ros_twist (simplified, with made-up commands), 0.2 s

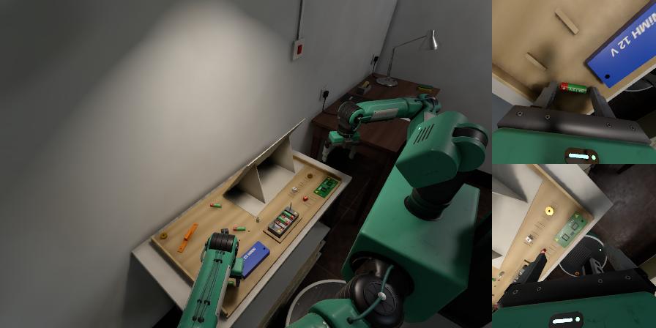R 355 -329 196, 1 0 -100, -69 -73 -1, 110. L 435 306 35, 0 0 -100, -86 -50 -1, 64. Camera 137 567 882, 47 -59 -65, -79 -62 -1

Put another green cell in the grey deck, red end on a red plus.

right_twist: {linear: {x: 0.000, y: 0.000, z: 0.000}, angular: {x: 0.00, y: 0.00, z: 0.00}}
right_gripper: {position: 0.110}
left_twist: {linear: {x: -0.001, y: -0.001, z: 0.002}, angular: {x: 0.00, y: 0.00, z: 0.00}}
left_gripper: {position: 0.044}
